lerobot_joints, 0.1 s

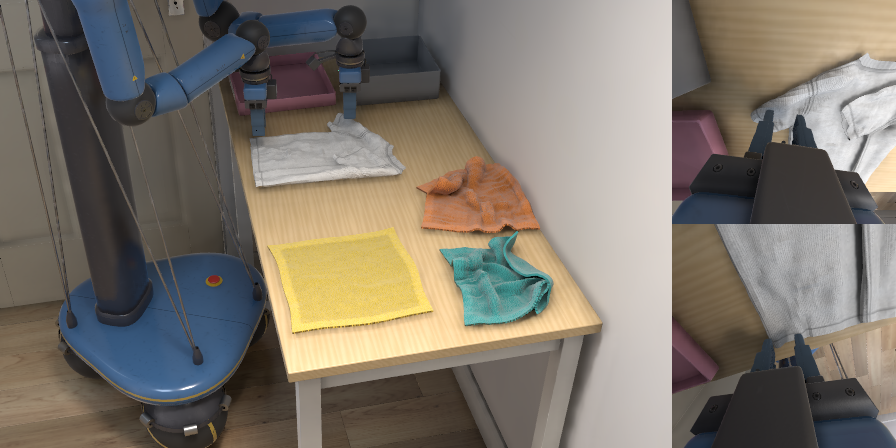R joints -57 -1 105 0 -103 43, 271 75 58, 1 0 -100, 25 -97 0, 30. L joints -2 4 99 0 -103 17, 459 200 58, 0 0 -100, 25 -97 0, 30. Torso joints 721. Base. Camera 858 -1611 1093, -19 78 -60, 97 23 0
{"right_j1.pos": -56.8, "right_j2.pos": -1.2, "right_j3.pos": 104.8, "right_j4.pos": -0.2, "right_j5.pos": -103.3, "right_j6.pos": 42.5, "right_grip.pos": 32, "left_j1.pos": -2.4, "left_j2.pos": 4.0, "left_j3.pos": 98.9, "left_j4.pos": 0.0, "left_j5.pos": -102.9, "left_j6.pos": 16.6, "left_grip.pos": 32, "t1.pos": 721.4, "forward.pos": 0.0, "left.pos": 0.0, "turn_left.pos": 0.0}

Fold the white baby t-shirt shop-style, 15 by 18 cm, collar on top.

{"right_j1.pos": -56.9, "right_j2.pos": -1.0, "right_j3.pos": 104.5, "right_j4.pos": -0.2, "right_j5.pos": -103.3, "right_j6.pos": 42.6, "right_grip.pos": 32, "left_j1.pos": -2.2, "left_j2.pos": 4.0, "left_j3.pos": 98.7, "left_j4.pos": 0.1, "left_j5.pos": -102.8, "left_j6.pos": 16.4, "left_grip.pos": 32, "t1.pos": 721.4, "forward.pos": 4.0, "left.pos": -19.7, "turn_left.pos": 5.1}
